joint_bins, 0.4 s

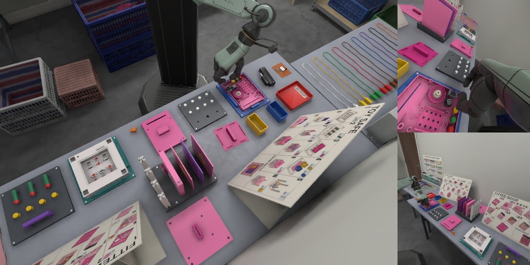R joints -66 8 80 -34 -106 120, 352 308 61, 5 2 -100, 53 -85 1, 7, tips 22 38 129, 24 74 131, 8 52 89, -14 49 80. Torso joints 819. Base. Camera 956 258 770, -45 -4 -89, -12 99 1

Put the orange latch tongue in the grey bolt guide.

148 119 139 125 132 116 12 128 129 128 128 127 128 128 128 128 128 128 128 128 128 128 128
